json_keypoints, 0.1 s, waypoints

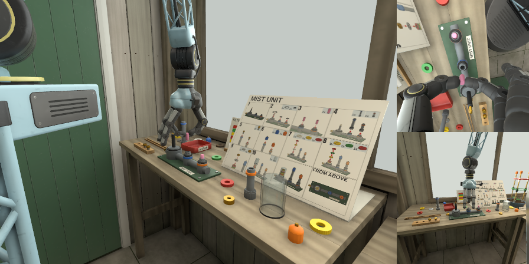R 504 -201 121, 0 1 -100, -61 79 0, 7, tips 0 -18 157, 30 94 176, 0 13 159, -30 95 177. Camera -216 -460 312, 93 28 -23, 28 -96 -1
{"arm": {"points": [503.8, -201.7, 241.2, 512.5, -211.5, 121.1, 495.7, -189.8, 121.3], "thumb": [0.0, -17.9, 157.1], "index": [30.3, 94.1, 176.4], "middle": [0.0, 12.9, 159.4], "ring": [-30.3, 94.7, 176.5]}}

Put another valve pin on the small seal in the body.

{"arm": {"points": [501.6, -202.5, 213.5, 507.7, -209.9, 93.4, 495.5, -194.1, 93.5], "thumb": [0.0, -14.3, 155.4], "index": [30.3, 94.1, 176.3], "middle": [0.0, 6.0, 156.1], "ring": [-30.3, 94.3, 176.7]}}
